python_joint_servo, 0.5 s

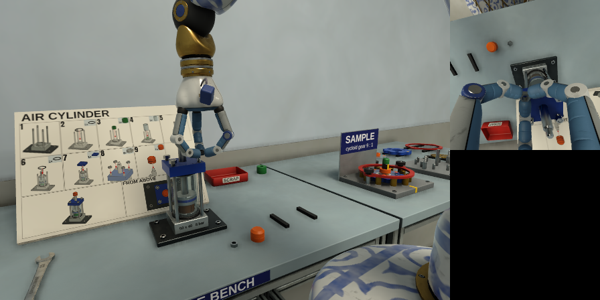R joints 6 17 30 105 -10 60 -17, 461 134 1019, 0 0 -100, 72 69 0, 10, tips 0 -13 132, 11 6 132, -11 7 132. Torso joints 528. Base. Camera 25 334 1126, 85 -49 -20, -51 -86 -4
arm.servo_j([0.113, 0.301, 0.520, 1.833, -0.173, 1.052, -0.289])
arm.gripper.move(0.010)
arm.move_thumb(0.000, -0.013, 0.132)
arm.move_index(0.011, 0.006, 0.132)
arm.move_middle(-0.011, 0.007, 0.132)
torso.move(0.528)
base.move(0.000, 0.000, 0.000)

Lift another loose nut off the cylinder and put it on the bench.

arm.servo_j([0.025, 0.260, 0.474, 2.108, -0.158, 0.808, 0.146])
arm.gripper.move(0.000)
arm.move_thumb(0.000, -0.011, 0.131)
arm.move_index(0.009, 0.005, 0.131)
arm.move_middle(-0.009, 0.005, 0.131)
